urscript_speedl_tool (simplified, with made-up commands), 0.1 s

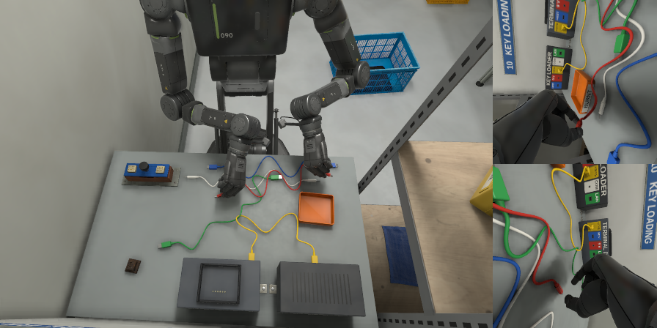R -97 859 354, -62 75 -23, 30 -4 -95, 11, tips 15 28 124, 15 65 125, 6 44 74, -10 40 66, -22 39 59. L 231 838 404, 60 76 -25, 34 4 94, 0, tips 13 -36 125, 16 -57 126, 7 -44 67, -10 -42 60, -22 -41 54. Base. Camera 901, -2 89 46, 100 3 0

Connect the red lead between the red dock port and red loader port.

right: speedl(in_tool([0.005, 0.003, 0.009, 0.00, 0.00, 0.00]), a=5)
right: rq_move(227)
right: set_thumb([0.000, 0.000, 0.000])
right: set_index([0.000, 0.000, 0.000])
right: set_middle([0.000, 0.000, 0.000])
right: set_ring([0.000, 0.000, 0.000])
right: set_little([0.000, 0.000, 0.000])
left: speedl(in_tool([0.003, -0.005, -0.002, 0.00, 0.00, 0.00]), a=5)
left: rq_move(255)
left: set_thumb([0.000, 0.000, 0.000])
left: set_index([0.000, 0.000, 0.000])
left: set_middle([0.000, 0.000, 0.000])
left: set_ring([0.000, 0.000, 0.000])
left: set_little([0.000, 0.000, 0.000])
set_base([0.000, 0.000, 0.00])
